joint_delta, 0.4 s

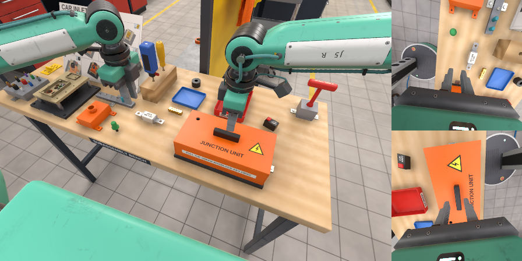R joints 110 12 -104 102 -73 77 -4, 495 46 159, 0 -1 -100, -100 1 0, 34. L joints 96 70 -87 119 96 -96 -44, 483 355 169, 0 0 -100, 100 -6 0, 18. Torso joints 659. Base. Camera 128 28 546, 60 20 -77, 32 -95 0

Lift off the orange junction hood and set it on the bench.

R497493497495498493532500 B500500500
